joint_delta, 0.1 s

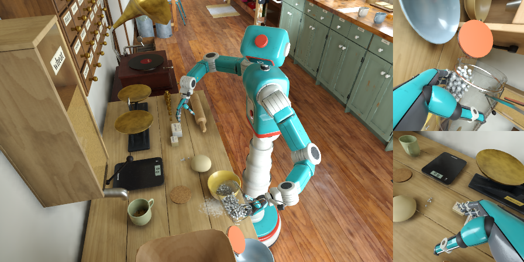R joints 86 54 -89 105 -94 54 -113, 363 -85 151, -32 55 -77, 92 -1 -39, 63, tips 10 -8 81, 14 69 82, 3 70 83, -8 70 80, -19 69 68. L joints -28 34 56 92 112 -46 96, 263 443 170, 90 -17 39, -42 -22 88, 63, tips 13 9 81, 13 -73 80, 1 -71 83, -8 -70 81, -19 -62 71. Torso joints 373. Camera 446 901 890, -10 -76 -64, -98 17 -5

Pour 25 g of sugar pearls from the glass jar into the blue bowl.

R499504499502498499498500 L541529487427511514529493t499449493i500534502m501521500r501507501l500502501
